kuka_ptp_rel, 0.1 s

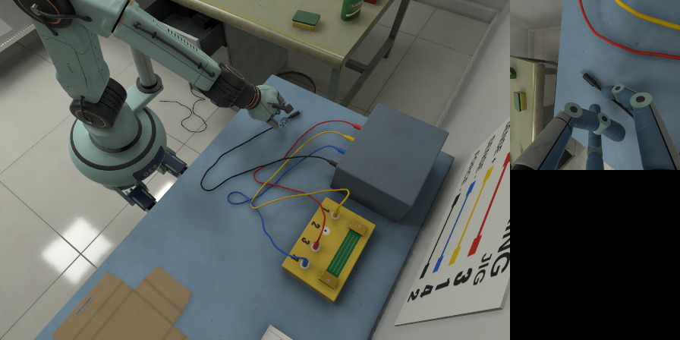R joints -23 1 120 50 27 94, 415 282 42, 24 56 -79, -33 -72 -62, 29, tips 0 28 102, 17 9 147, -17 9 146. Torso joints 55. Base. Camera 723 -209 744, -33 37 -87, 81 58 -6

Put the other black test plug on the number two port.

PTP_REL {A1 -0.73, A2 0.90, A3 -0.96, A4 -0.42, A5 -0.29, A6 0.71}
GRIP(29.1)
